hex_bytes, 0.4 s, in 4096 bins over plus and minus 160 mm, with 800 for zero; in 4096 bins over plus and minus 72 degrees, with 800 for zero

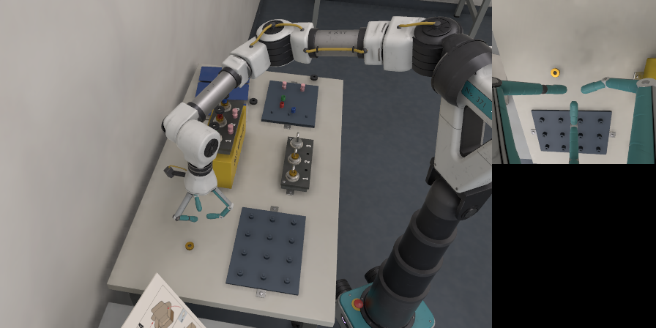R -106 1007 707, -4 100 -6, 67 7 74, 29, tips 0 -21 167, 18 11 167, -18 10 167. Base. Camera 1063, 1 74 67, 100 -2 0

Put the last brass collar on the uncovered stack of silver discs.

7C666B9C17F08017E3D5A800800800800800800800800800800800800
